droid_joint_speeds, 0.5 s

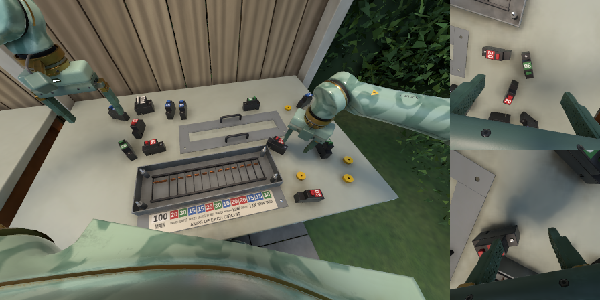R joints 91 43 -95 103 -125 94 58, 481 -186 68, 3 5 -100, -43 -90 -6, 66. L joints 125 80 -106 116 141 -122 102, 384 403 212, -1 0 -100, -41 91 1, 110. Torso joints 329. Base. Head 9 56. Camera 136 12 492, 55 8 -83, 15 -99 0

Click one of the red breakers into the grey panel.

[0.18, 0.04, 0.05, 0.09, 0.08, 0.17, -0.05, 0.40, 0.00, 0.02, 0.00, 0.02, 0.00, 0.00, 0.00, 0.00, 0.002, 0.000, 0.000, 0.000, 0.00, 0.00]
